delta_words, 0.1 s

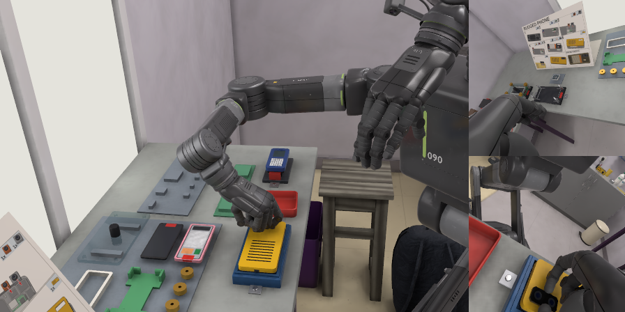R 7 628 895, 2 100 5, 96 0 -29, 6, tips 18 32 106, 21 61 107, 7 45 63, -10 43 56, -22 41 51. L 200 317 645, 0 100 0, 84 0 54, 96, tips 15 12 123, 21 -106 124, 4 -106 125, -13 -107 122, -28 -104 102. Base. Camera 660, -3 45 89, 100 7 0

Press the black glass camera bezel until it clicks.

R right 2 down 16 tipaway 0 close 6t501512494i500486494m500500500r500500500l500500500 L right 0 tipaway 0 B500500500
